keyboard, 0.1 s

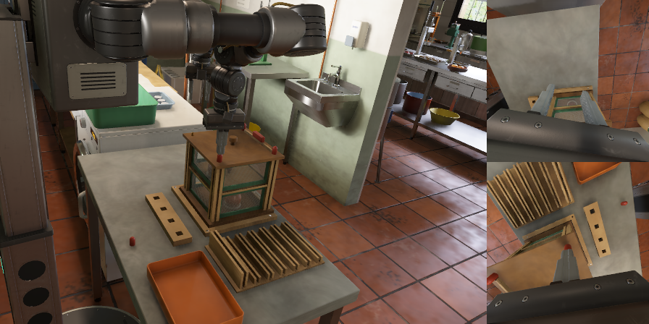R -7 487 1041, 0 100 0, -94 0 -34, 0. L -112 456 1419, 0 100 0, 98 0 19, 50. Base. Camera 762, 6 45 89, 99 -12 0

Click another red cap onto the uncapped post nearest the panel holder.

R> f2
